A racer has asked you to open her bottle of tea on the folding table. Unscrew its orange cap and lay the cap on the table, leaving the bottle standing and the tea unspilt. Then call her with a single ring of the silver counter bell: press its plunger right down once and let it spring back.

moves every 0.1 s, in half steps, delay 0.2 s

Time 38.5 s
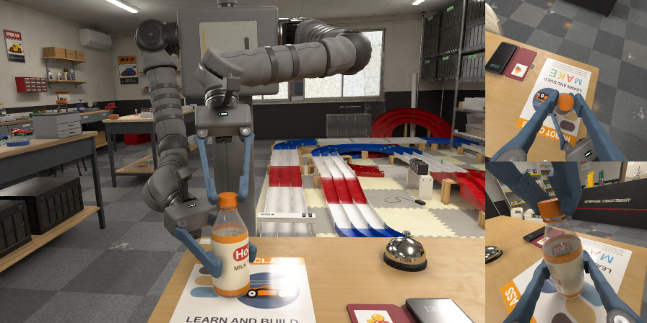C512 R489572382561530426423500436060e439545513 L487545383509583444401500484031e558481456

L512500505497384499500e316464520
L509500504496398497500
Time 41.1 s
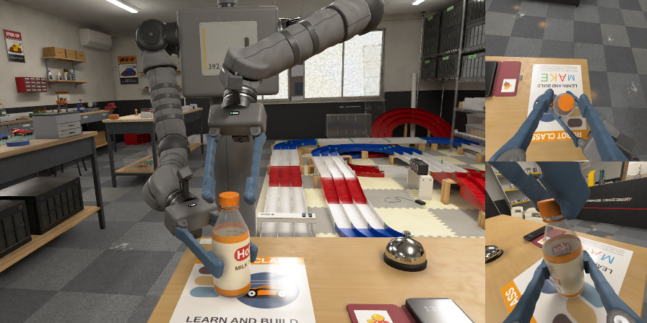C512 R489572382561530427423500436060e439545512 L486545383483583447405501532054e563459455

L495496498500590504500
L495496498500584504500
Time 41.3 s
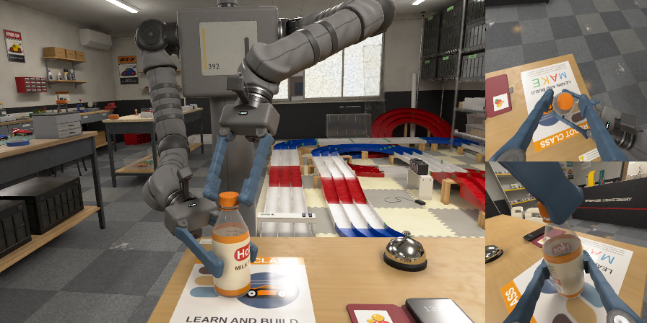C512 R489572382561530427423500436060e439545512 L486545384468583454418501558054e570460456

L496498500500580504500
L496496502497574504500
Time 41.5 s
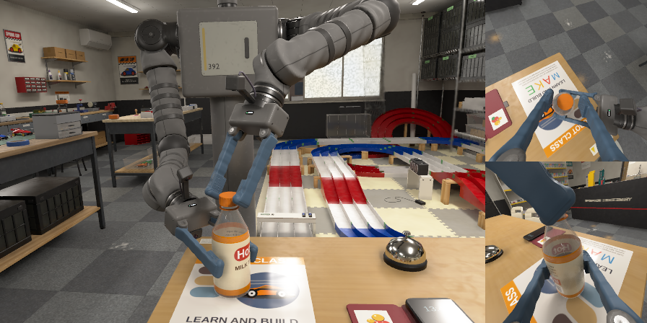C512 R489572382561530427423500436060e439545512 L485545384458583463435500576054e573461457

L496498505497562504473
L496498505499542503500
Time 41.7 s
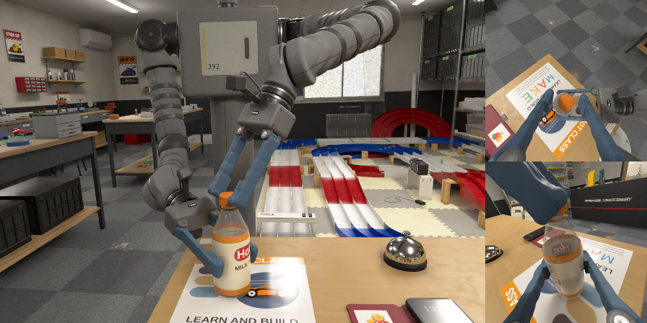C512 R489572382561530427423500436060e439545512 L485545384451583473452500588054e574464458

hold
hold
